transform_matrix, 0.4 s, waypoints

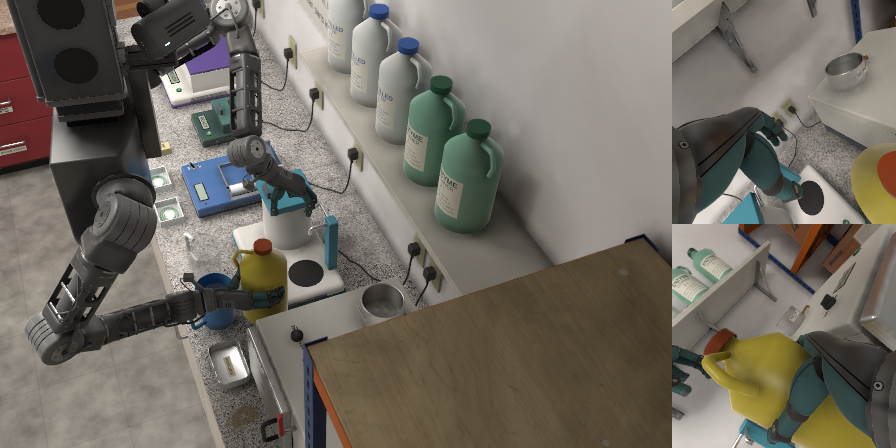R 322 -96 294, 76 65 -2, 65 -76 1, 96, tips 7 -11 121, 18 116 116, 1 116 118, -13 117 116. L 422 4 417, 0 0 -100, -99 15 0, 69, tips 15 -5 125, 24 -89 125, 6 -89 125, -10 -40 66. Base. Camera 210 -1379 1813, 16 68 -72, 98 -21 2
right matrix: 0.006 0.652 0.758 0.322 0.019 -0.758 0.652 -0.096 1.000 0.011 -0.017 0.294; gripper: 0.096; thumb: 0.007 -0.011 0.121; index: 0.018 0.116 0.116; middle: 0.001 0.116 0.118; ring: -0.013 0.117 0.116
left matrix: -0.147 -0.989 0.003 0.422 -0.989 0.147 -0.002 0.004 0.002 -0.003 -1.000 0.417; gripper: 0.069; thumb: 0.015 -0.005 0.125; index: 0.024 -0.089 0.125; middle: 0.006 -0.089 0.125; ring: -0.010 -0.040 0.066
base: 0.000 0.000 0.000

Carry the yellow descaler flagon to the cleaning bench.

right matrix: 0.011 0.639 0.769 0.322 0.025 -0.769 0.639 -0.090 1.000 0.012 -0.024 0.216; thumb: 0.017 0.035 0.122; index: 0.020 0.092 0.122; middle: 0.004 0.100 0.121; ring: -0.012 0.108 0.119
left matrix: -0.147 -0.989 0.004 0.423 -0.989 0.147 -0.002 0.005 0.001 -0.004 -1.000 0.416; thumb: 0.015 -0.005 0.124; index: 0.024 -0.089 0.126
